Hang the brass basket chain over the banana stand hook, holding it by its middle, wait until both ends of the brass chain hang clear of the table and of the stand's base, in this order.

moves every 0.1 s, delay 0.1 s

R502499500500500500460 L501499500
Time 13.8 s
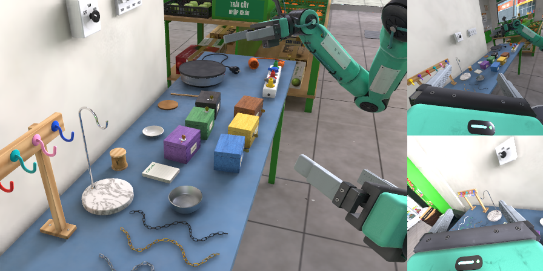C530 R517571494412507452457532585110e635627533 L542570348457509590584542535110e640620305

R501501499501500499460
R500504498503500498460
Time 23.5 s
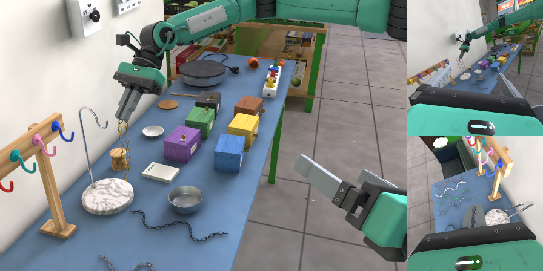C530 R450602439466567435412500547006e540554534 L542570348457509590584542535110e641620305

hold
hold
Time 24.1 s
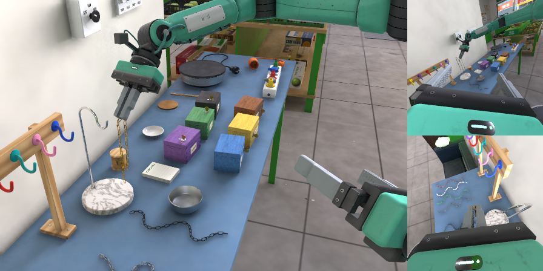C530 R450602439466567434411500546006e540554534 L542570348457509590584542535110e641620305

R502498499
hold
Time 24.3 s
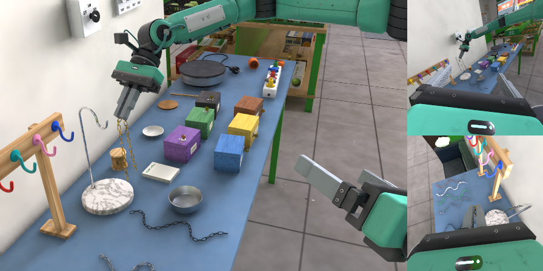C530 R450601439466567434411500546006e540554534 L542570348457509590584542535110e641620305

hold
hold
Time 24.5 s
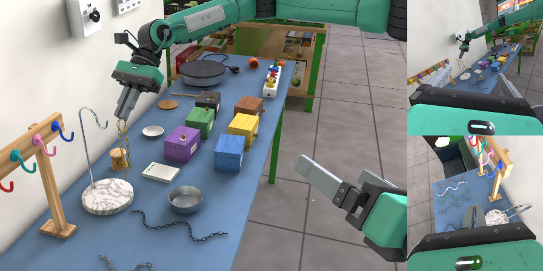C530 R450601439466567434411500546006e540554534 L542570348457509590584542535110e641620305

hold
hold
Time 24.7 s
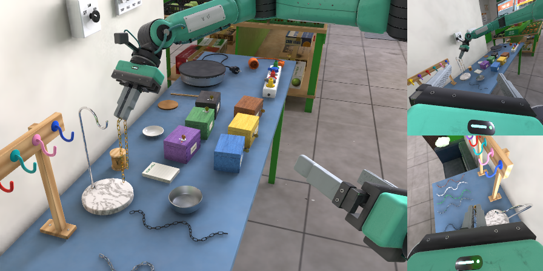C530 R450601439466567434411500546006e540554534 L542570348457509590584542535110e641620305

hold
hold
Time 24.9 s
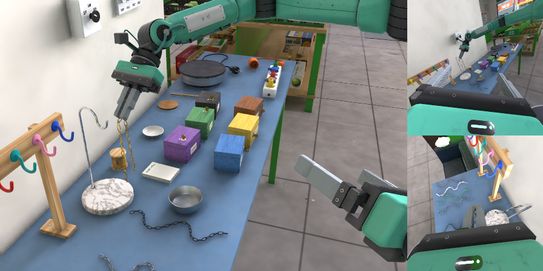C530 R450601439466567434411500546006e540554534 L542570348457509590584542535110e641620305

hold
hold
